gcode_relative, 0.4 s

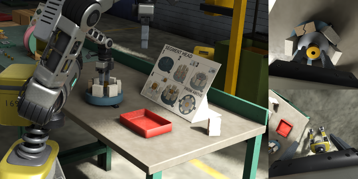R 340 18 485, 0 0 -100, 0 -100 0, 110. L 135 703 97, 0 0 -100, 34 94 0, 53. Base. Camera 364 -1327 798, -4 94 -34, 100 5 4

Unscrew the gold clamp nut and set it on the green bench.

T2 G91 G1 X0.6 Y-0.3 Z0.4 A0.1 B0.1 C-47.6 S52.8
